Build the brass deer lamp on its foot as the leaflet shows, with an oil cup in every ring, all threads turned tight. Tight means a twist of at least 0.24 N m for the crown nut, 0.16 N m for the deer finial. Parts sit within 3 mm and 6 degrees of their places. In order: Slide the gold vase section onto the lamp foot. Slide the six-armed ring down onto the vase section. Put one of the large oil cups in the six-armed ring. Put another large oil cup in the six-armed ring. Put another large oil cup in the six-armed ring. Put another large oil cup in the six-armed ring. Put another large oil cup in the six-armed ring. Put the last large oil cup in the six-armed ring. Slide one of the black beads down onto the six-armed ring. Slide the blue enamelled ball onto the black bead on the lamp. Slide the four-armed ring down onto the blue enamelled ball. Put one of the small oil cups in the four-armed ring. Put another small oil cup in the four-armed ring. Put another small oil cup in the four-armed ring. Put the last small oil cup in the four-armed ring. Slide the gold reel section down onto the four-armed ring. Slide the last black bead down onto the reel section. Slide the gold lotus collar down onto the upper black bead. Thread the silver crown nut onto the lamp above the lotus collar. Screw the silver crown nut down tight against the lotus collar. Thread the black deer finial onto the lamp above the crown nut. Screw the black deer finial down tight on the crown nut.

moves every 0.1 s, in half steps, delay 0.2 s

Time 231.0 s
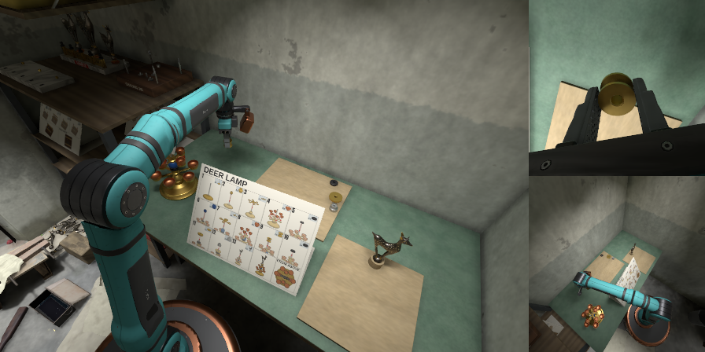C542 R461655468500600500494500600035

R377454460498486502500
R378456461500488502500
R376460460500488502500
R379464460500490502500
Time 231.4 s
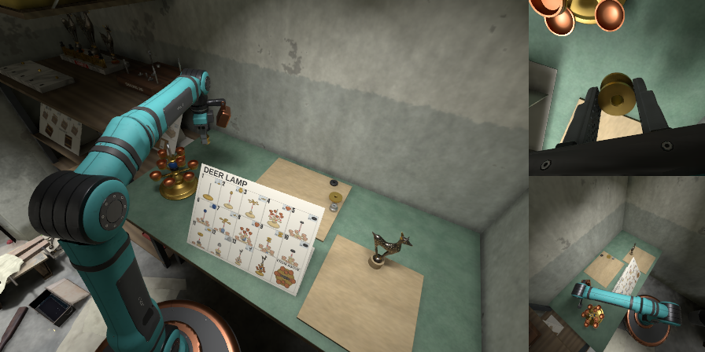C542 R440647461501600500485500599035

R387472464500492502500
R402482469500494502500
R429496477
R454506484
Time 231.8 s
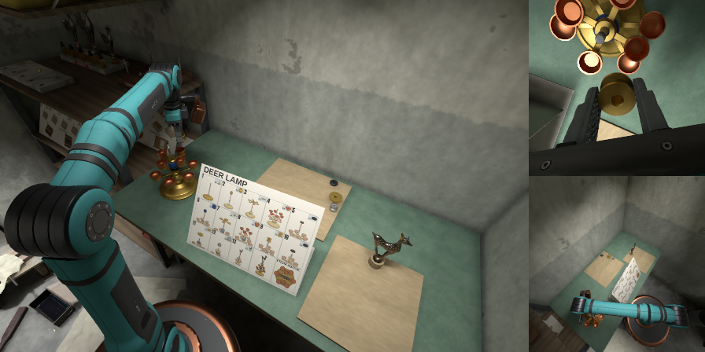C542 R419641454500600500479500598035

R479508493
R491502496
hold
hold
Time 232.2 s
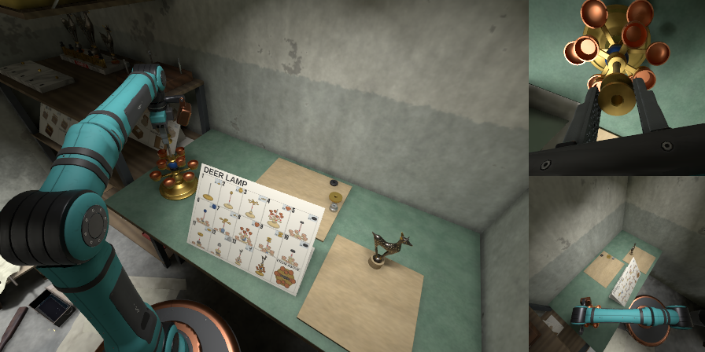C542 R411642452500600500478500598035

hold
hold
hold
R502498498
R505498497
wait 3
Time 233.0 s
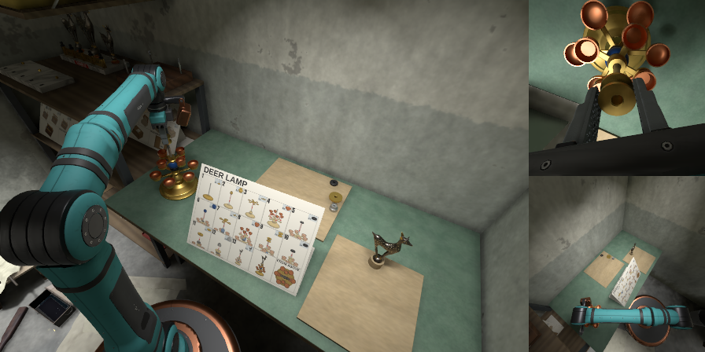C542 R411643452500600500478500598035

hold
R498498498
R498502498
R498506498
R500510498
R500512498
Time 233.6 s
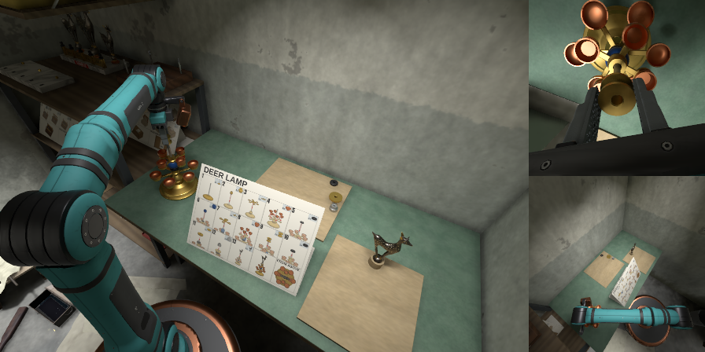C542 R411643452500600500478500598035

hold
hold
R500498498
hold
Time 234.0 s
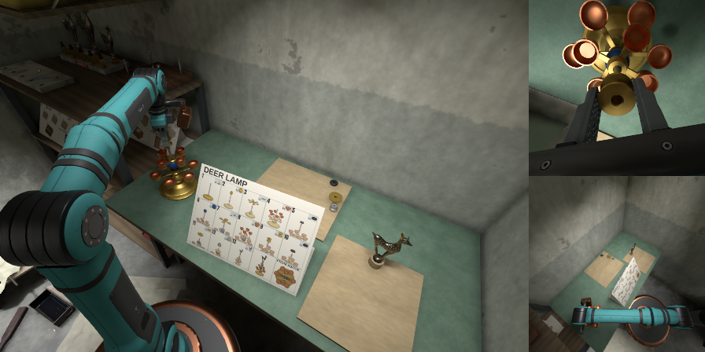C542 R411645452500600500478500598035

hold
R500508498
R500520498
R500538498
R500546498
R500548498
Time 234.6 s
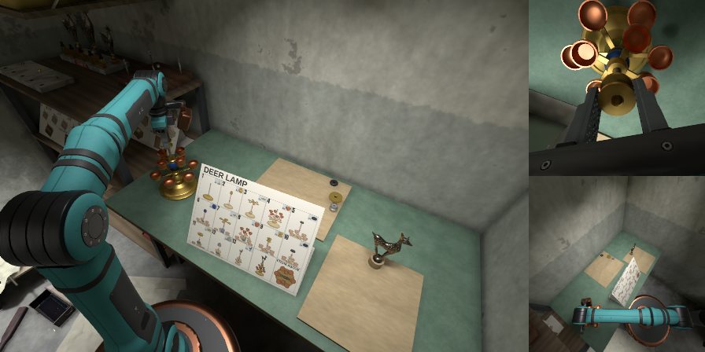C542 R411649452500600500478500598035

R500540498
R500532498
R501522496
R500514498
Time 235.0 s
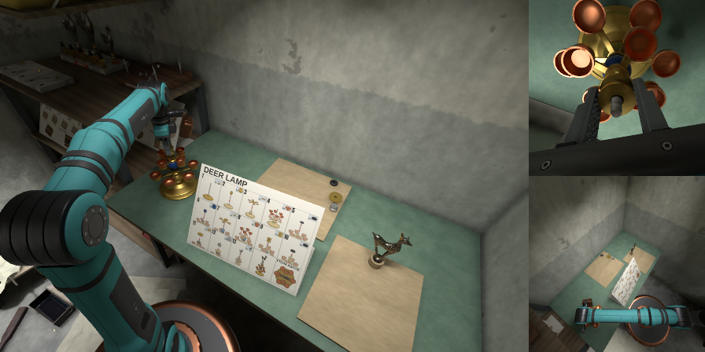C542 R411657452500600500478500598035

R500506498
hold
hold
R500498498
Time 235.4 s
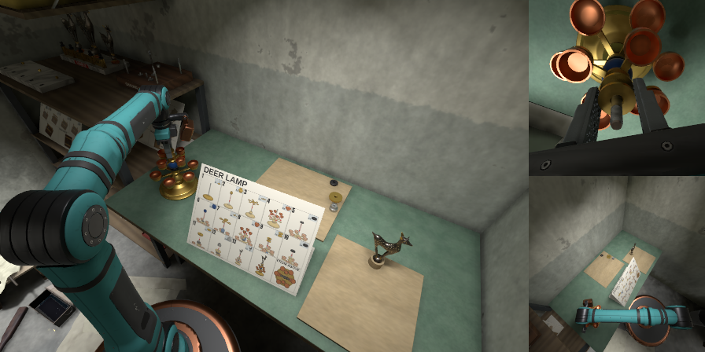C542 R411659452500600500478500598035

hold
hold
R500498498500500500511
hold
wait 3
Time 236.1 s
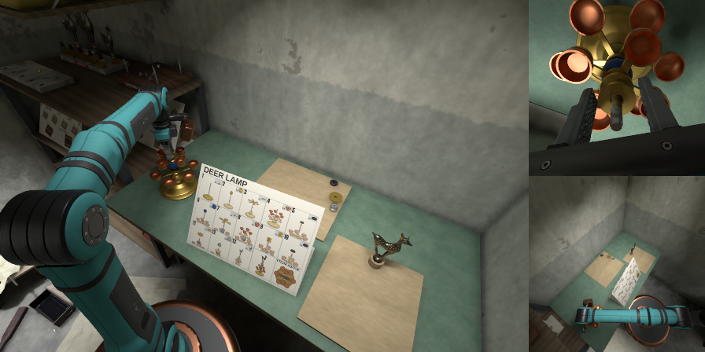C542 R411659452500600500478500598046

hold
R504492499
R510486500
R526480504
R547480510500502500500
R578486517500508502500
R604492523499514506500
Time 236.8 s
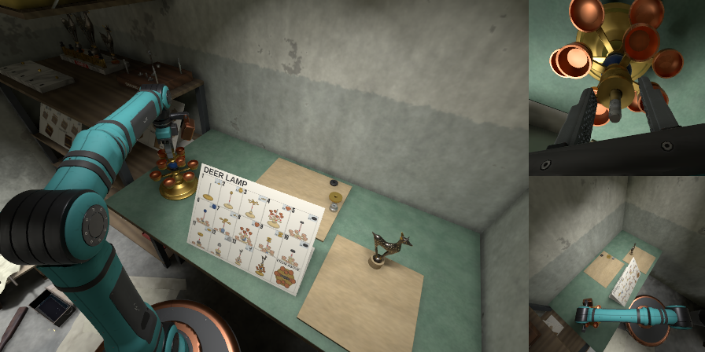C542 R413657453500600500478500598046

R621500525498520508500
R628504525499522508503
R628510521499524506500
R629512521501526506500
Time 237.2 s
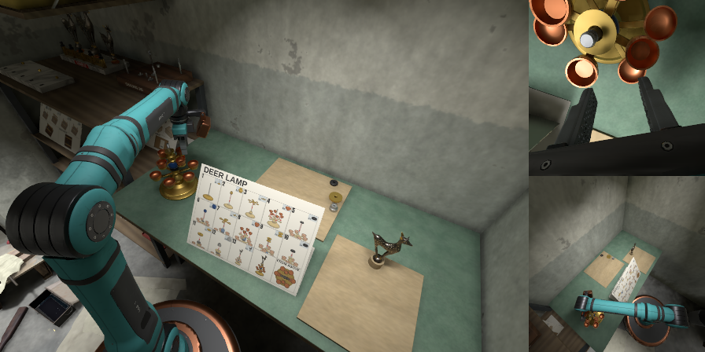C542 R431656457496600499487500599046

R629516518501526508500
R629516517502528508500
R630518515500528508500
R627520512500530508503
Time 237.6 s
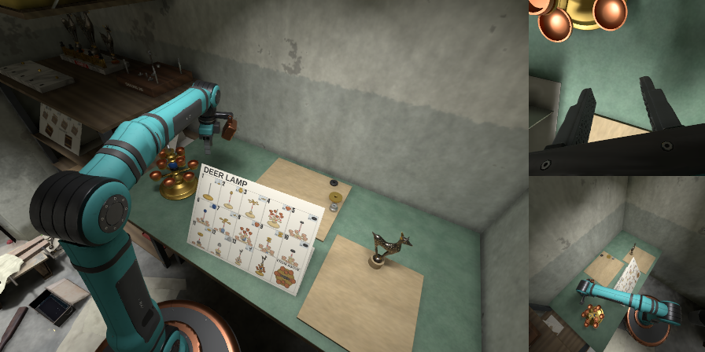C542 R454659461491600500502500600049

R627522511501530510500
R626522509503532510500
R629522507504532509500
R627522507504532509500
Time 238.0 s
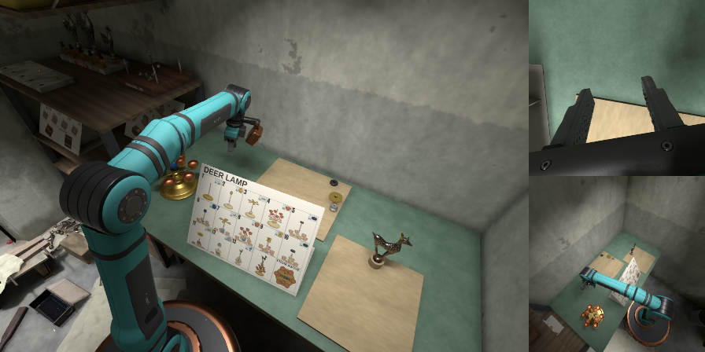C542 R476663463485599503520500598052

R628524505503532510500
R627526506503532509500
R628526503506532509500
R626526502506530508500
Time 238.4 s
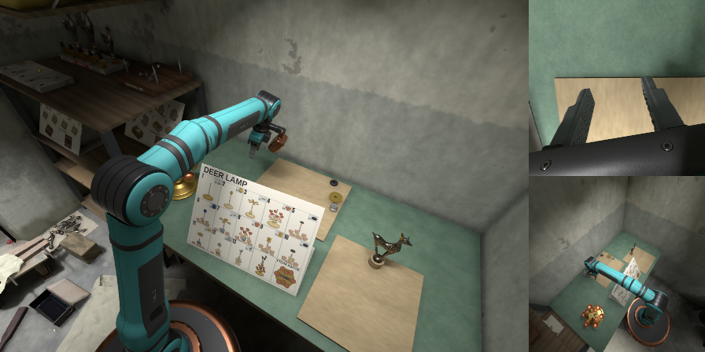C542 R499667465479597508539501592052

R627526498506530508500
R625528497507530508500
R627528495507530507500
R625528493507530507500
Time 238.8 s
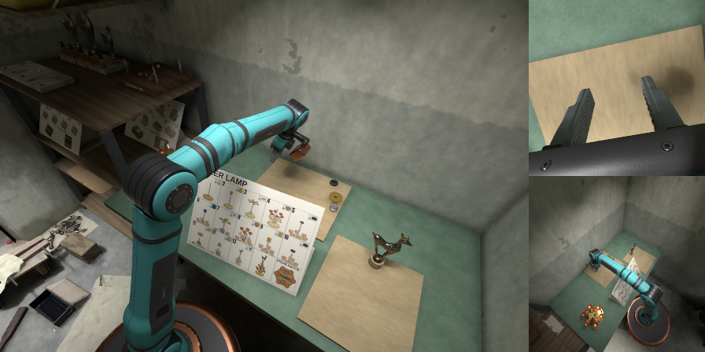C542 R522672465476596516555500583052

R626530493506530505500
R626532491507528505500
R625532488507526504500
R624534485506526506500
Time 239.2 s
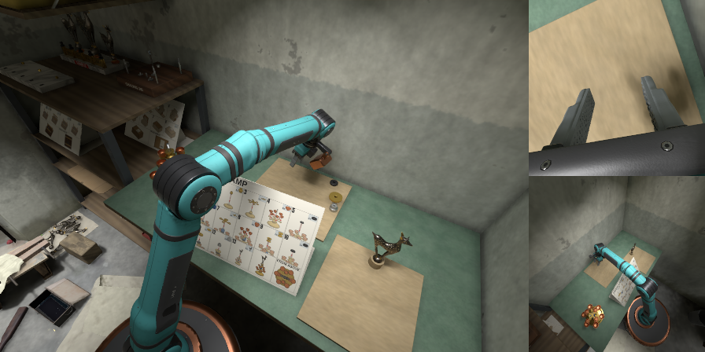C542 R544678465475594524570500572052

R624536483506524505500
R622536483507522504500
R609538481506518502500
R590536482504516501500
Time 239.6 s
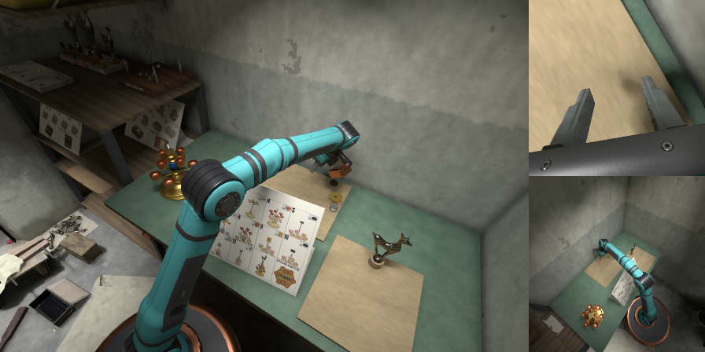C542 R567684462475592531580501560052

R562530487
R538524489
R518514495
hold
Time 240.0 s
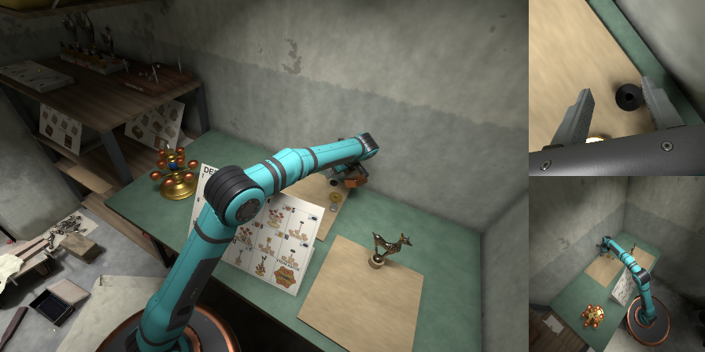C542 R582691460477591535584500554052

hold
hold
hold
hold
R496496500
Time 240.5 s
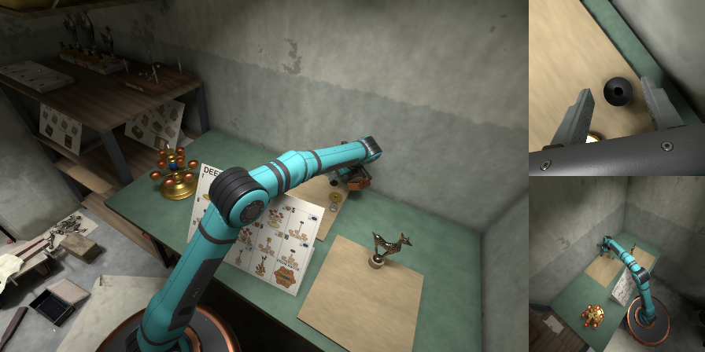C542 R584693459478591535585500553052

hold
hold
R497496498
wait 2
R498502499
R498510499
R496522500
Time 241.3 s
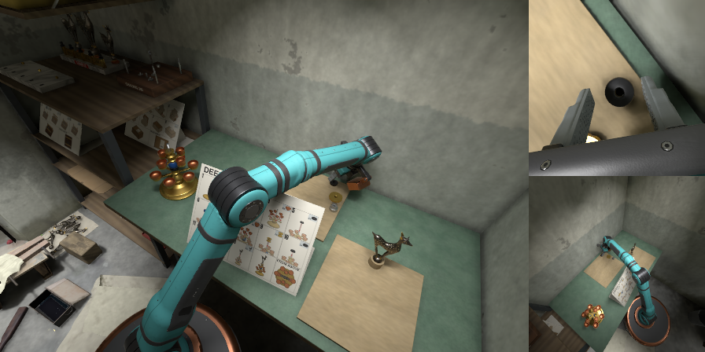C542 R583693459478591535585500553052

R496528500
R497528498
R498524499
R498516499
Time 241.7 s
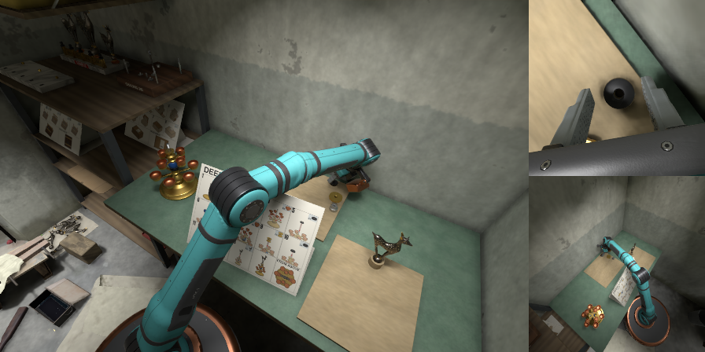C542 R583697459477591535585500553052

R498508499
hold
hold
R497498498500500500473
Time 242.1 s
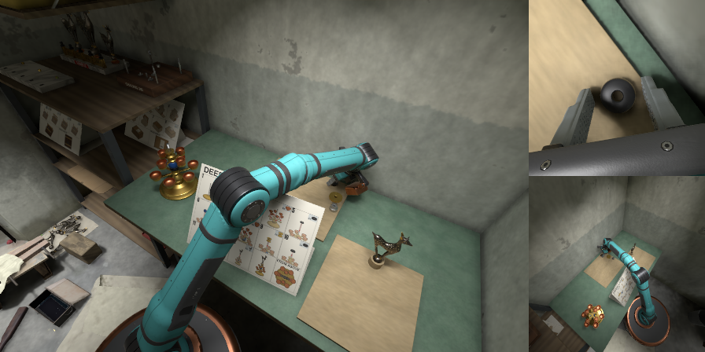C542 R583700459478591535585500553052

hold
hold
R498496499
hold
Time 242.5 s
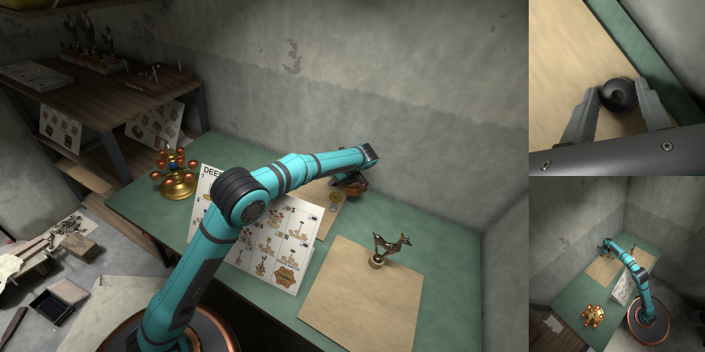C542 R583700459477591535585500553036

hold
R497490498
R494480498
R482464498
R466448498
R438434497
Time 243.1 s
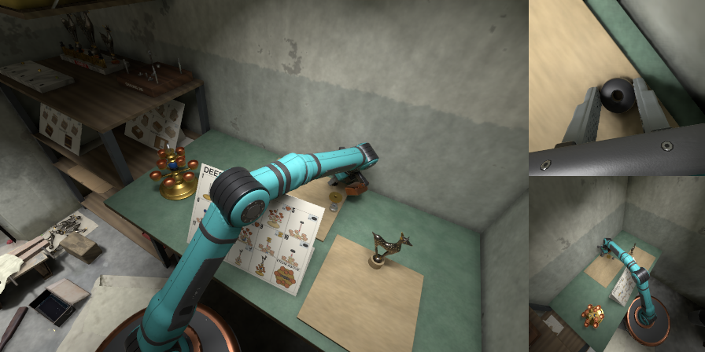C542 R583699459477591535585500553036

R413424495
R392424495
R383428495
R377436496
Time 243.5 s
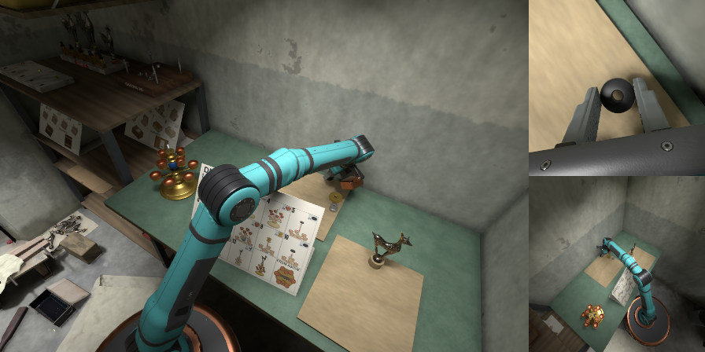C542 R572688459478591535585500553036

R377438493
R374442494
R372444493
R369448494
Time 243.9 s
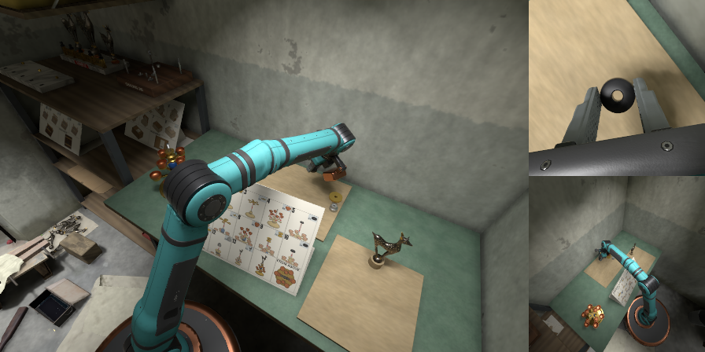C542 R551677458478591535585500553036

R369450494
R369452494
R368454495
R369454493
